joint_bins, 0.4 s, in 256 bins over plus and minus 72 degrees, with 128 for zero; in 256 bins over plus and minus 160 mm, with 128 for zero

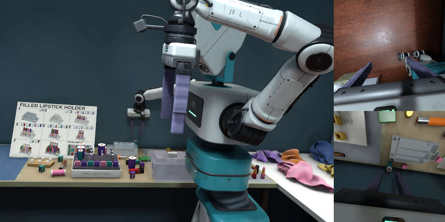R joints 66 99 -86 69 82 -63 -115, 263 -805 882, 1 -34 -94, 100 3 0, 46. L joints 13 136 9 100 140 -102 14, 305 398 1242, 0 0 -100, 0 -100 0, 128. Torso joints 376. Base. Camera 447 1082 1390, -18 -97 -18, -98 17 9

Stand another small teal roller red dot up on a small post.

127 128 127 126 130 130 126 91 128 128 128 128 128 128 128 255 128 128 128 128
